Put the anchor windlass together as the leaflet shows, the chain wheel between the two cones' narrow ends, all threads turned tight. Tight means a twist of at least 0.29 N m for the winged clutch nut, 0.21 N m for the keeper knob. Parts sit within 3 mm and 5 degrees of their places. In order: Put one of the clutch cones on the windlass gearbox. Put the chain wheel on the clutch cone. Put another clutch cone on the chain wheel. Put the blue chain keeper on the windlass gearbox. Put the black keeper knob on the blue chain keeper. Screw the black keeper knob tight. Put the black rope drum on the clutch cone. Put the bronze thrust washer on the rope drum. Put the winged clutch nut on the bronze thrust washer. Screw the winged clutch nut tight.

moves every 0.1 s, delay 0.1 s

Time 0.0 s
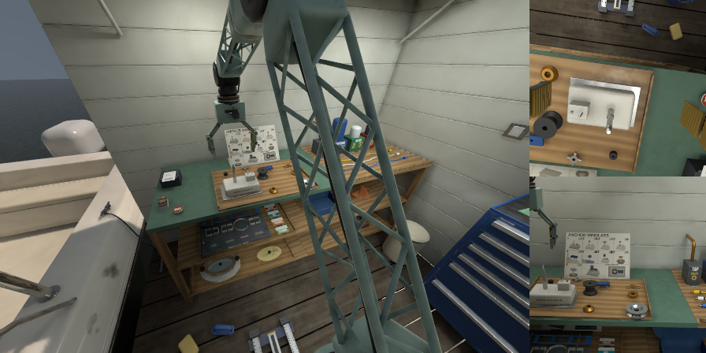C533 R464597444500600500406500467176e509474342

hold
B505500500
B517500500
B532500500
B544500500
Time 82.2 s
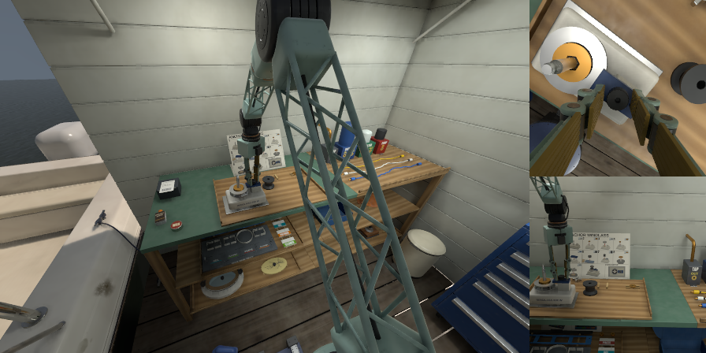C533 R485640453500600500562500579041e513487361

R500500500500460500500
R500500500500460500500
R500500500500460500500
R500500500500460500500
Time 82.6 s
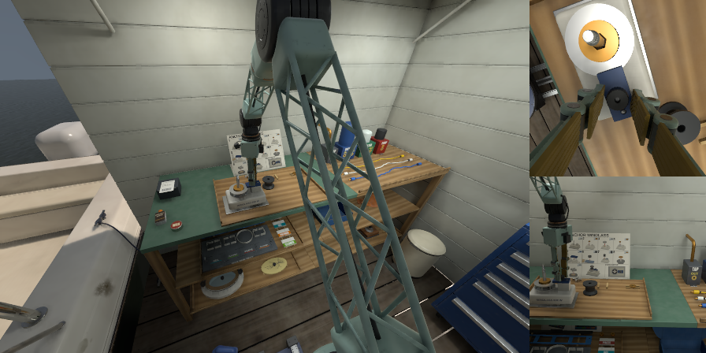C533 R485640453500600500505500600041e513487361

R500500500500461500500
R500500500500461500500
R500500500500460500500
R500500500500460500500
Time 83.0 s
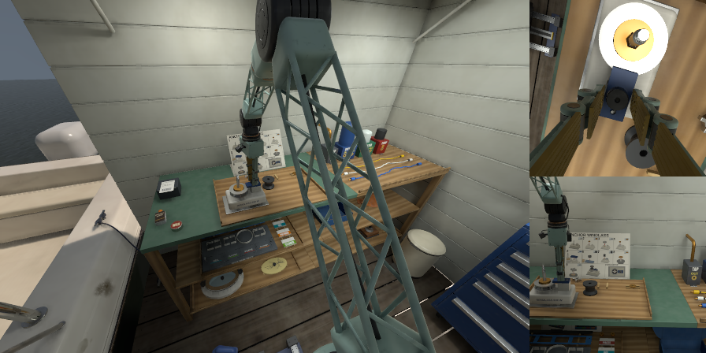C533 R485640453500600500447500585041e514487361

R500500500500460500500
R500500500500460500500
R500500500500460500500
R500500500500461499500
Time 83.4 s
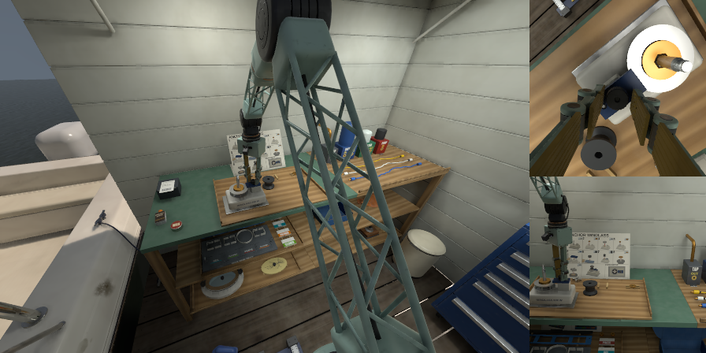C533 R485640453500600500407500538041e514487361

R500500500500460499500
R500500500500460500500
R500500500500462500500
R500500500500471500500
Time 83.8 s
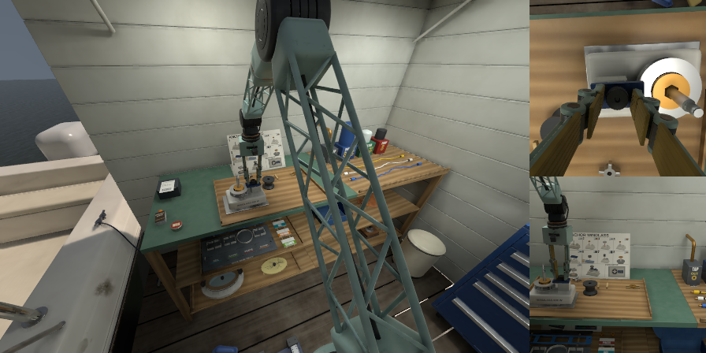C533 R485640453500600500403500478041e513487361

R500500500500483500500
R500500500500493500500
R500500500500498500500
hold
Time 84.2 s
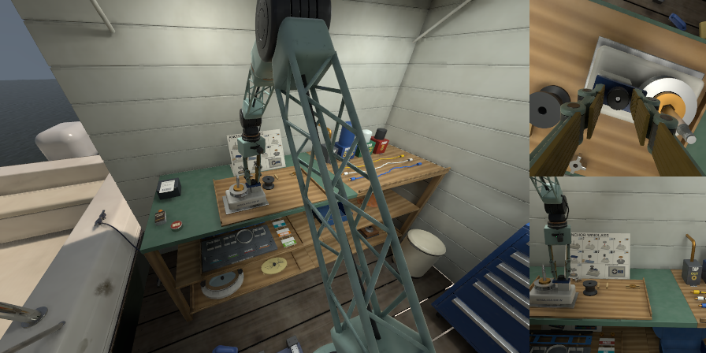C533 R485640453500600500414500449042e513487361

R500500500500501500476
hold
R500500500500500500500
hold
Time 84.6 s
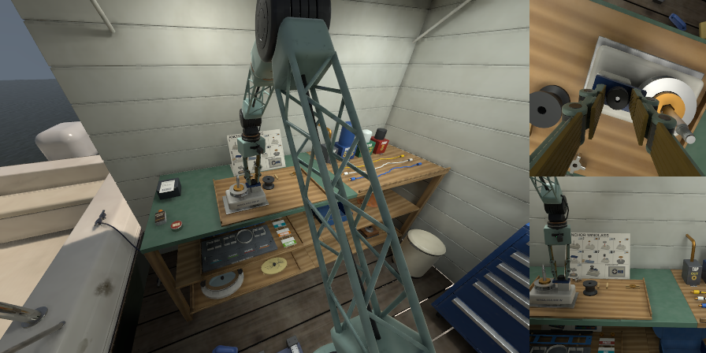C533 R485640453500600500414500450033e513487361

hold
hold
R500500500500517500500
R500500500500535500500
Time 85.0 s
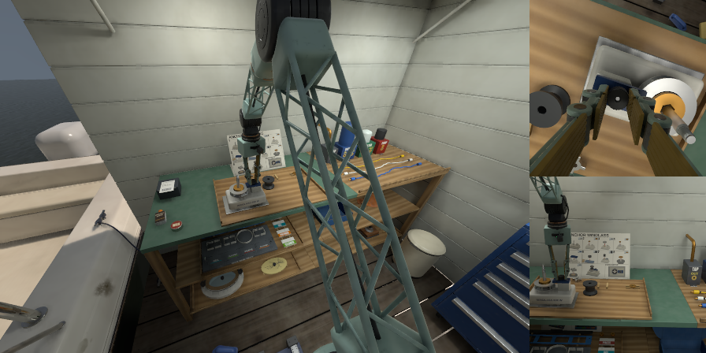C533 R485640453500600500412500452030e513487361

R500500500500540500500
R500500500500540500500
R500500500500541500500
R500500500500540500500
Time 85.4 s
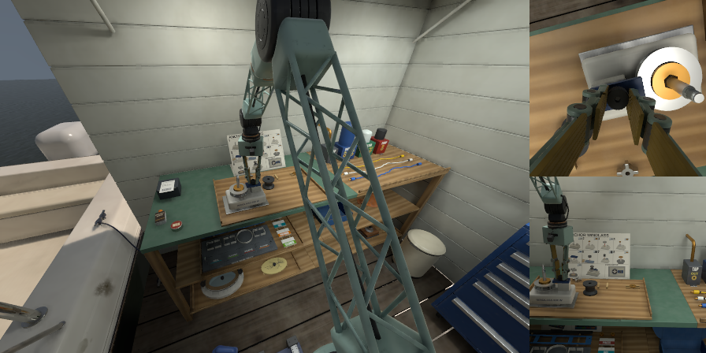C533 R485640453500600500401500512030e513487361

R500500500500540500500
R500500500500541500500
R500500500500541500500
R499500500500540500500
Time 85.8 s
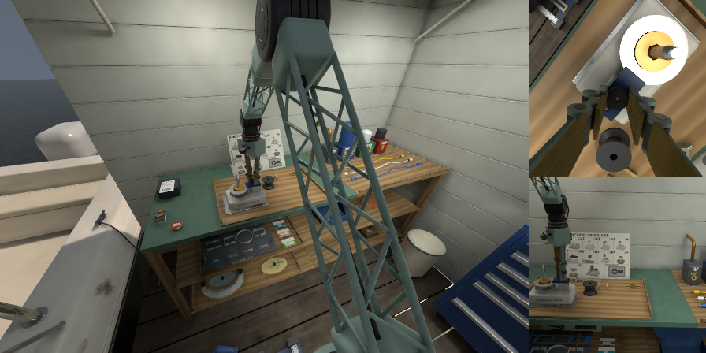C533 R485640453500600500427500568030e513487361

R499500500500540500500
R499500500500540500500
R499500500500541500500
R499500500500541500500
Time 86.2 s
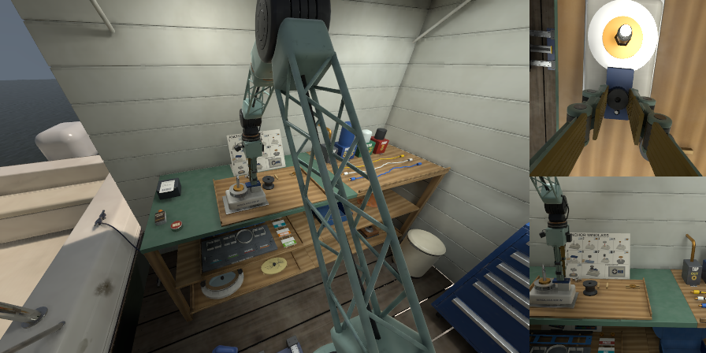C533 R485640453500600500480500598030e513487361

R499500500500540500500
R499500500500538500500
R499500500500533500500
R499500500500527500500
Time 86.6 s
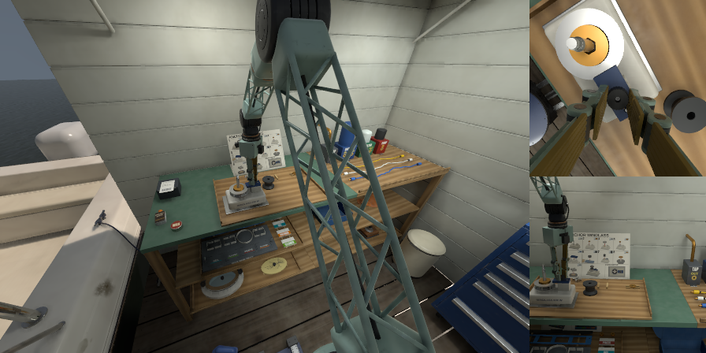C533 R485640453500600500538500592030e513487361

R499500500500522500500
R499500501500518500500
R499500501500515500500
R499500500500511500500
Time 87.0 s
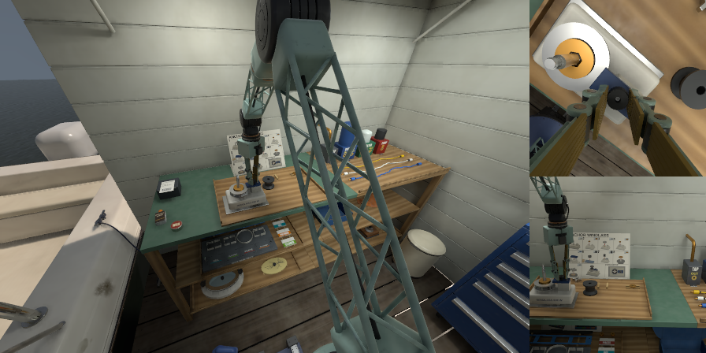C533 R485640453500600499564500577030e513487361

hold
R500500500
hold
hold
R500500500500505501500
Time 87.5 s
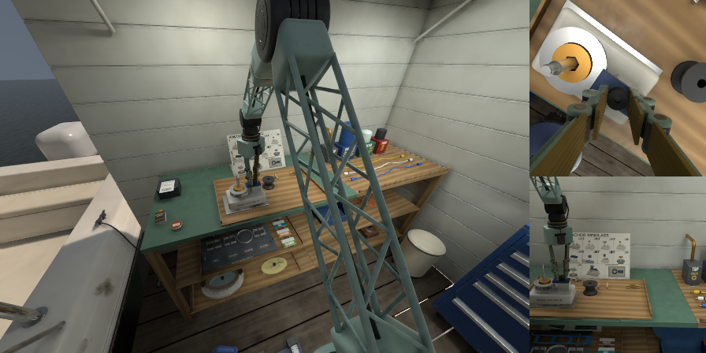C533 R485640453500600500569500573030e513487361

R500500500500508501500
R500500500500507500500
hold
hold
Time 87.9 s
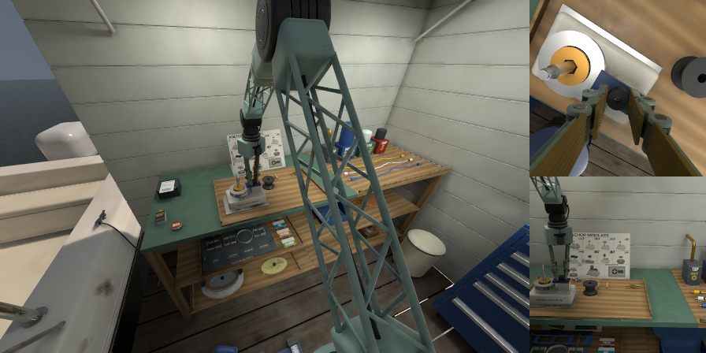C533 R485640453500600500573500568031e514487361

R500500500500505500500
R500500500500508500500
R500500500500507500500
hold
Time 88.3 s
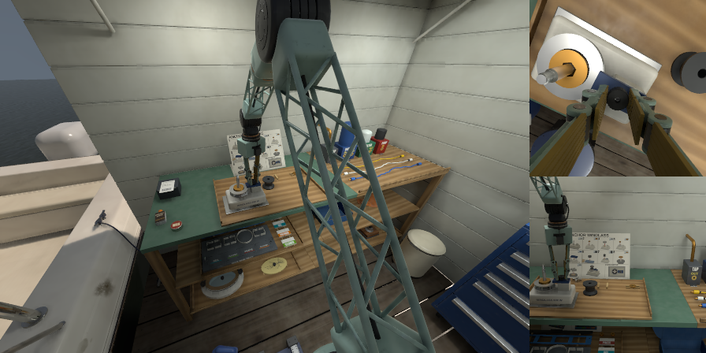C533 R485640453500600500578500563031e513487361

hold
R500500500500501500513
hold
hold
hold
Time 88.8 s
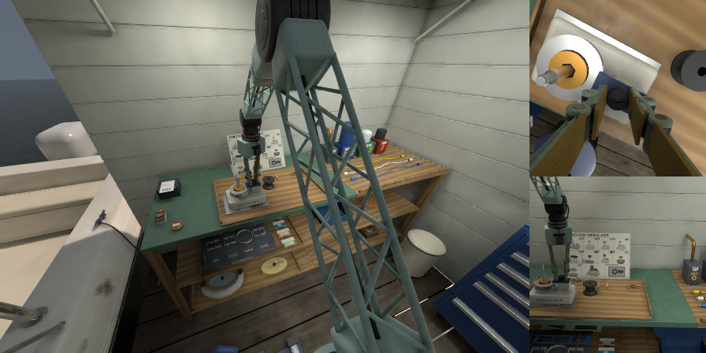C533 R485640453500600500579500562038e513487361

hold
hold
R500489500500500500540
R500477500500499500540
R501465501500494500540
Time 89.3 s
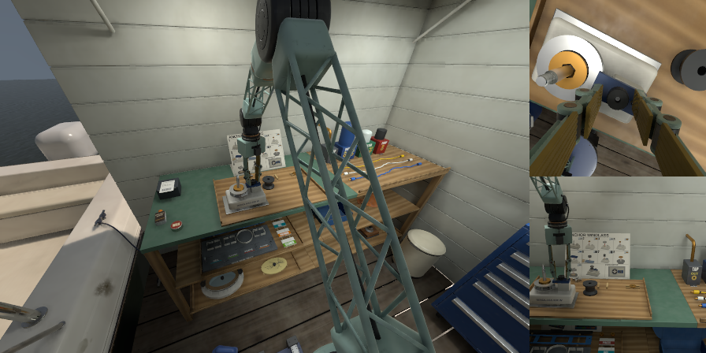C533 R485639452500600500579500562053e514486360

R503462505500489500533
R507471511500487500500
R512486518500486500500
R518507527499486500500
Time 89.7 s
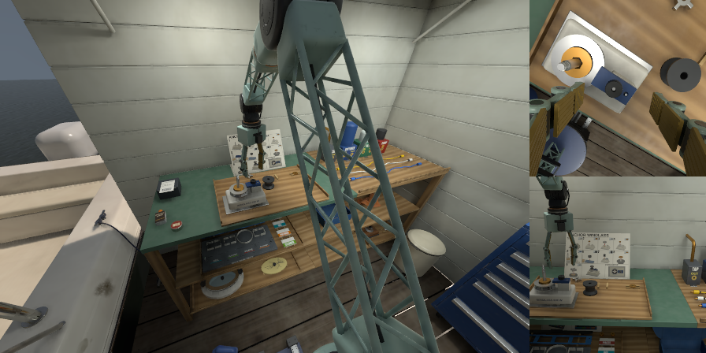C533 R486624455500600501570500572100e516482356

R523519533499487500500
R524527537500487500500
R524527535501487500500
R522527532501487500500
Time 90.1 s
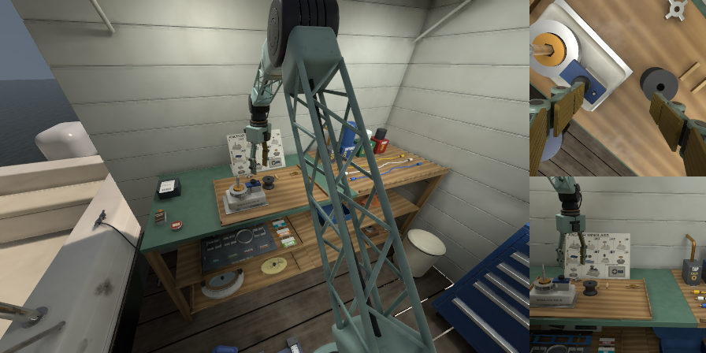C533 R495629468500600499553501585100e520491367

R520529529502487500500
R517535526502487499500
R515537522502487499500
R511531517502487500500
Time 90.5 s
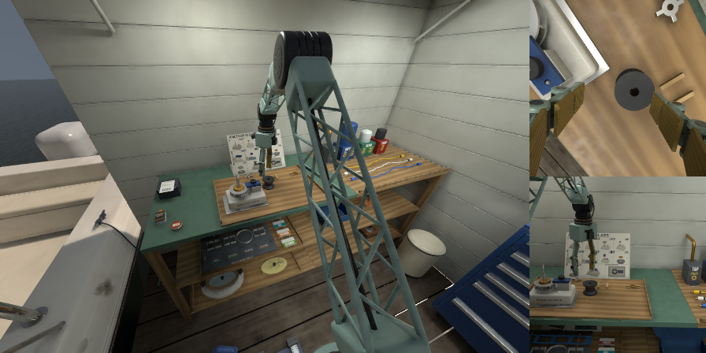C533 R503642481500600498535502594100e523504379

R508521511502488500500
R504510505502492500500
hold
hold
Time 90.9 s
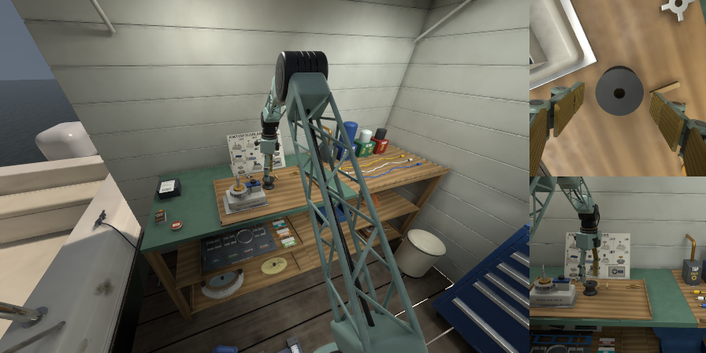C533 R507652486500600499519501598100e525511385

hold
R500508500
R500516501
R500519501
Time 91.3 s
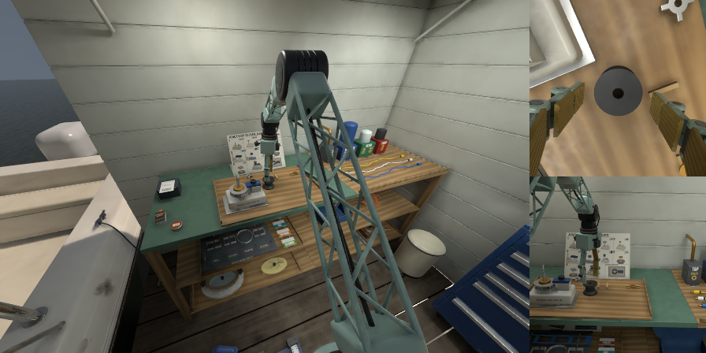C533 R507653486500600500518500598100e525511385

R500517501
R500514500
R500512500
R500505500
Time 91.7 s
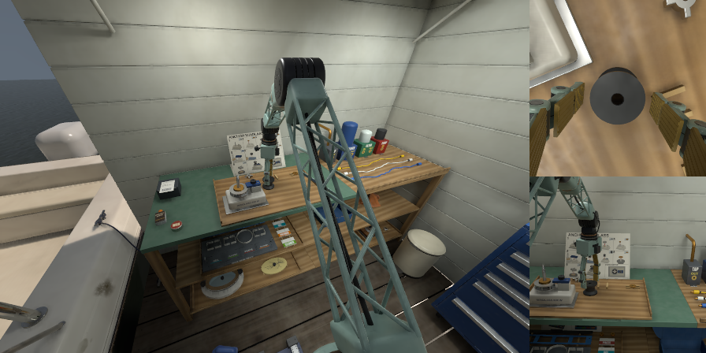C533 R507661487500600500519501598100e524515388

R500501500
hold
R500500500500500500466
hold
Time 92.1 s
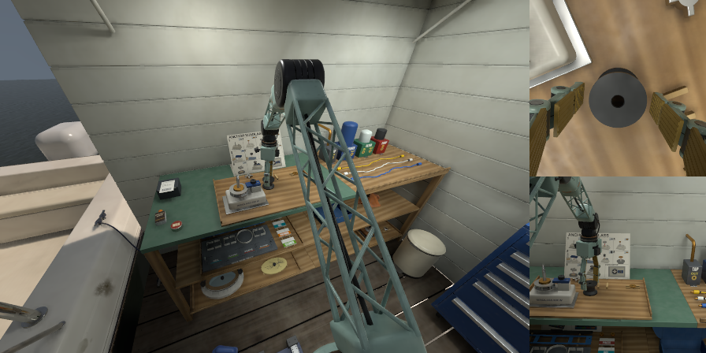C533 R507662487500600500519500598100e524515388

hold
hold
hold
hold
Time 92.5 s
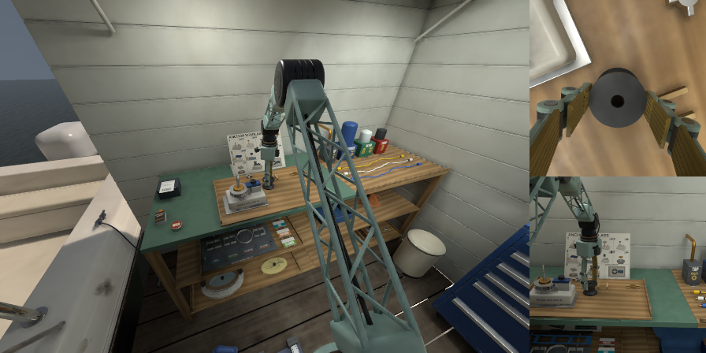C533 R507662487500600500519500598078e524515388

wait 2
R498489499
R496478497500499500500
R491464491500498500500
R485458485500498500500
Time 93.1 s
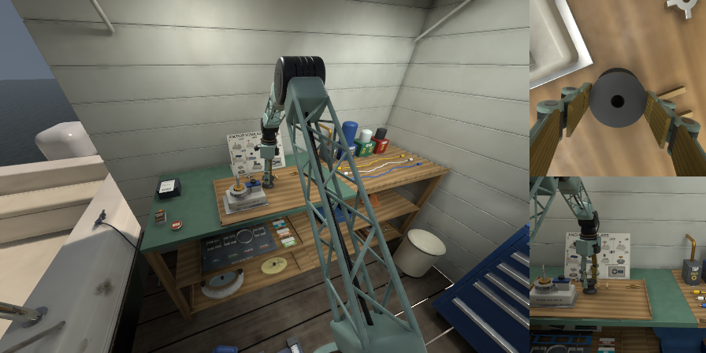C533 R506658486500600500518500598078e524513386

R482454482500497499500
R481455482499497499500
R480457481498497500500
R480459480
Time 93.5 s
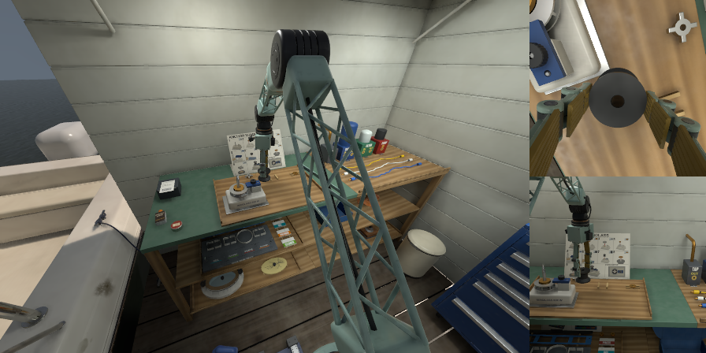C533 R499639479500600501514499599078e521500376

R478462478499498500500
R475468476499497500500
R472470474499497500500
R471469473499497500500
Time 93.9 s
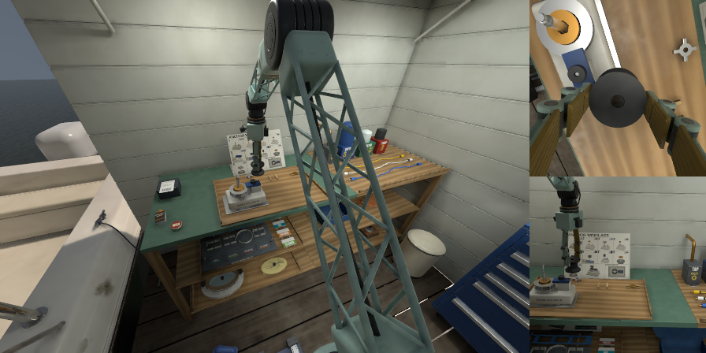C533 R489623469500600501510499599078e517490365

R470470471499497501500
R469474470499497501500
R468482469499497500500
R468489470498498500500
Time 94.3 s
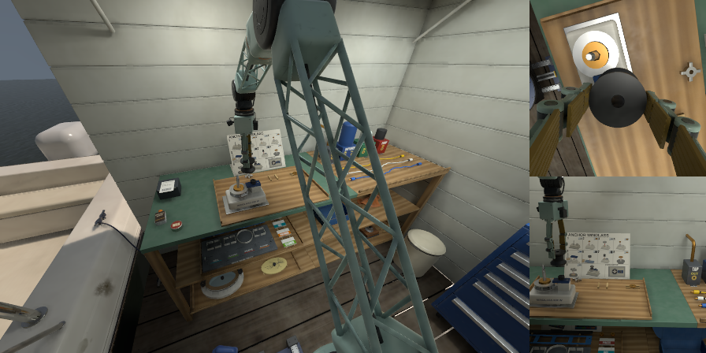C533 R476611457500600501506499600078e512481353

R475497476498498500500
R483500484499497501500
R492500492
hold
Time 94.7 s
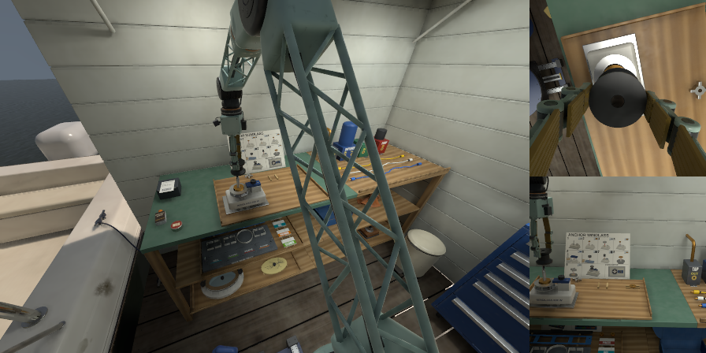C533 R465609446501600501502499600078e507477346

R501499501
hold
R500500500
R500504500
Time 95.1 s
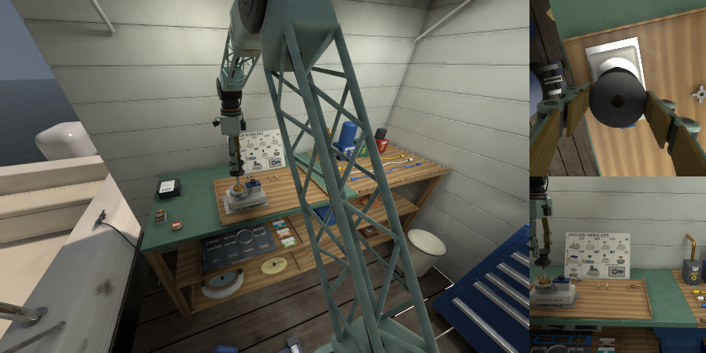C533 R465609446500600500501500600078e508477346

R500510500
R500513500
R500513500
R500513499
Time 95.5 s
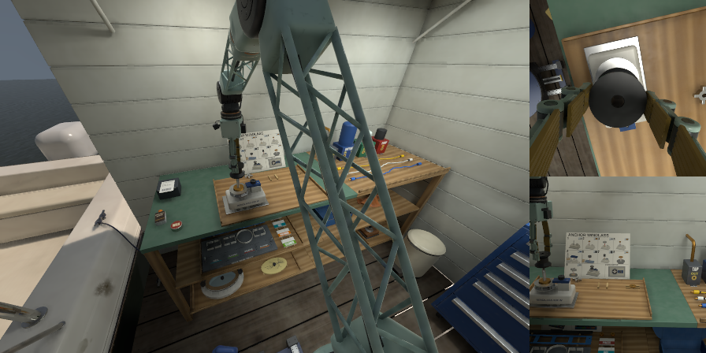C533 R465613446500600500501500600078e507478347

R500514499
R500518500
R500523500
R500527500
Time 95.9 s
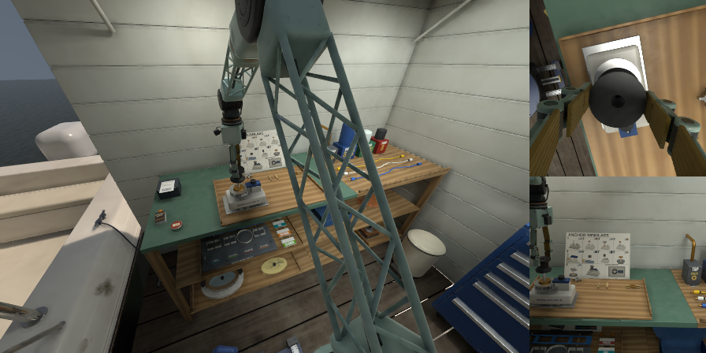C533 R464621446500600500501500600078e506480350

R500525500
R500518500500500500500
R500510500
R500503500
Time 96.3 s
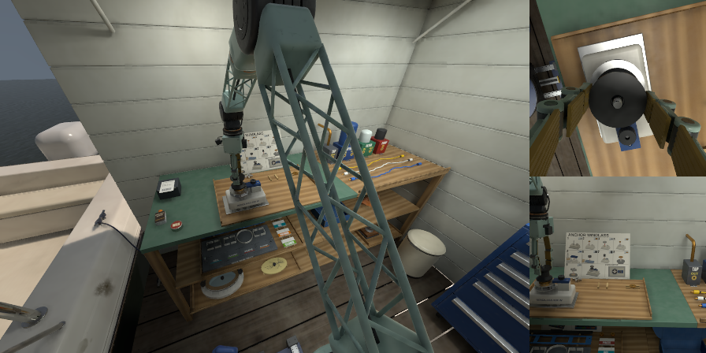C533 R465632446500600500501500600078e504484354

hold
hold
R500500500500500500514
hold
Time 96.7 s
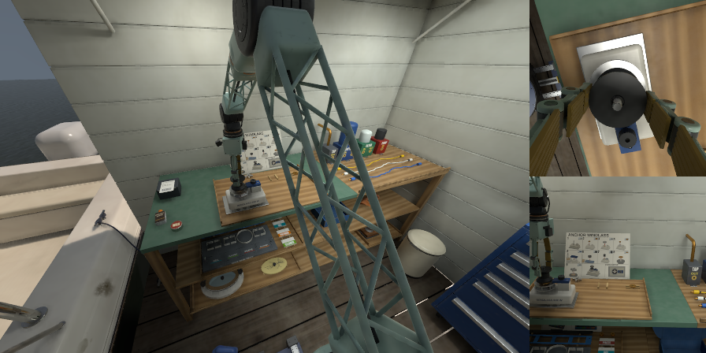C533 R464633446500600500501500600078e504484354

hold
hold
hold
hold
R500489499
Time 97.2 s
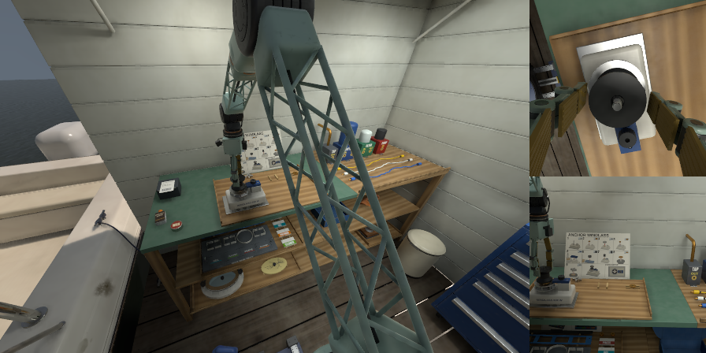C533 R464633446500600500501500600093e504484354

R501476500500500500466
R505465503500499500500
R509465509500498500500
R518475516499498500500
